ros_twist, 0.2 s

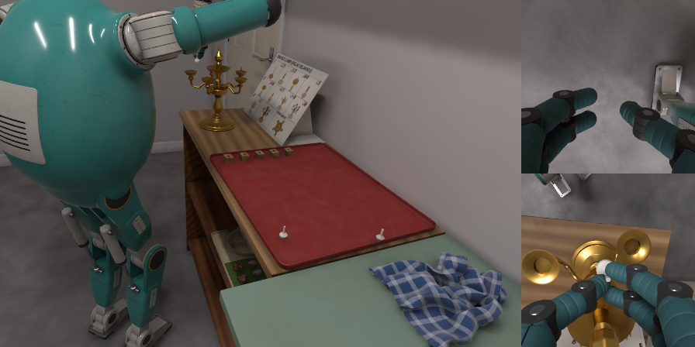R 415 -78 1103, 1 12 -99, 54 83 11, 0, tips 0 -7 145, 12 6 147, -12 2 145. L 132 330 428, 1 0 -100, 0 -100 0, 20, tips 0 19 146, 12 -18 147, -12 -18 147. Base. Camera -640 -818 1314, 81 35 -48, 43 -90 8

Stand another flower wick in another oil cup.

right_twist: {linear: {x: 0.055, y: 0.144, z: -0.048}, angular: {x: 0.02, y: 0.00, z: 0.03}}
right_gripper: {position: 0.000}
right_thumb: {thumb_x: 0.000, thumb_y: 0.000, thumb_z: 0.000}
right_index: {index_x: 0.000, index_y: 0.000, index_z: 0.000}
right_middle: {middle_x: 0.000, middle_y: 0.000, middle_z: 0.000}
left_twist: {linear: {x: 0.000, y: 0.000, z: 0.000}, angular: {x: 0.00, y: 0.00, z: 0.00}}
left_gripper: {position: 0.020}
left_thumb: {thumb_x: 0.000, thumb_y: 0.000, thumb_z: 0.000}
left_index: {index_x: 0.000, index_y: 0.000, index_z: 0.000}
left_middle: {middle_x: 0.000, middle_y: 0.000, middle_z: 0.000}
cmd_vel: {linear: {x: 0.000, y: 0.000}, angular: {z: 0.00}}
